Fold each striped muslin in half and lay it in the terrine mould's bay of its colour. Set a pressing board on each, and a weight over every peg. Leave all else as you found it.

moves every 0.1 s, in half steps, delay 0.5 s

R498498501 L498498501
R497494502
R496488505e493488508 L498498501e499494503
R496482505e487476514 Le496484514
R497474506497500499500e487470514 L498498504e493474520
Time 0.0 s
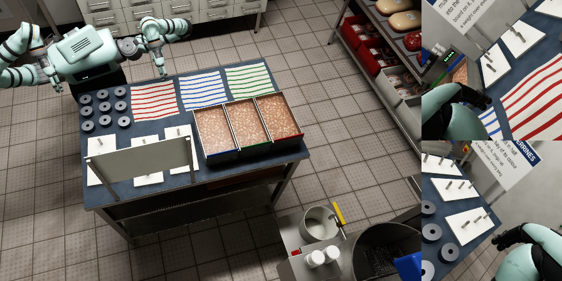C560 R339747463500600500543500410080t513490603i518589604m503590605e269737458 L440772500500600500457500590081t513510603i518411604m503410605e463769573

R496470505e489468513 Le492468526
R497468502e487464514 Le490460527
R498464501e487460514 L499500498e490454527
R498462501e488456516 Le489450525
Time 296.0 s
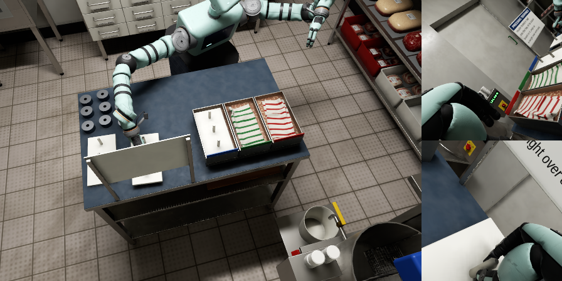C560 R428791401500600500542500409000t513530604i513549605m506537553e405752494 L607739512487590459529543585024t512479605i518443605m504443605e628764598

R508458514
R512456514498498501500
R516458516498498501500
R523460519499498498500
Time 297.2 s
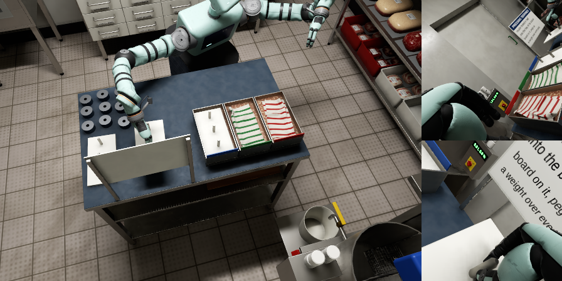C560 R438772408501600499545498411000t513530604i513549605m506537553e404748496 L607739512487590459529543585024t512479605i518443605m504443605e628764597

R554474526500498500500e518500483
R556476525
R560480523499498498500
R561488522
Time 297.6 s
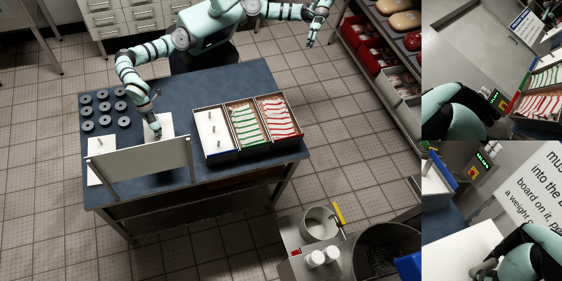C560 R447766412501600498546497411000t513530604i513549605m506537553e405747496 L607739512487590459529543585024t512479605i518443605m504443605e628764597

R564492523
R566492522500498500500
R566492522
R566492522499498498500
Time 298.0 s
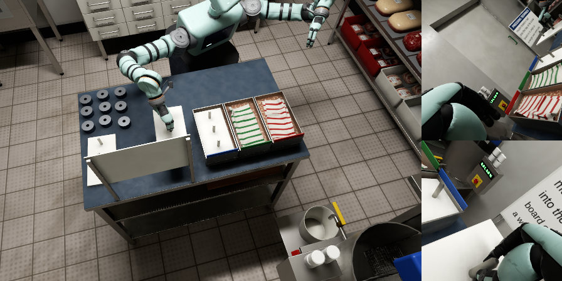C560 R459761417501600497547497412000t513530604i513549605m506537553e407747493 L607740512487590459529543585024t512479605i518443605m504443605e628764597

R567494524
R566494522
R566494522
R566494522
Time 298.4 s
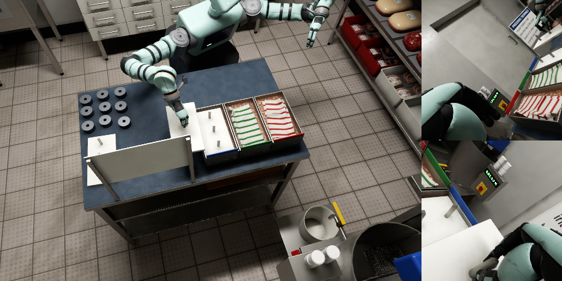C560 R474761421501600497548497412000t513530604i513549605m506537553e412749489 L607740512487590459529543585024t512479605i518443605m504443605e628764597

R566494522500498500500
R566492522
R566492522499498498500
R564494523
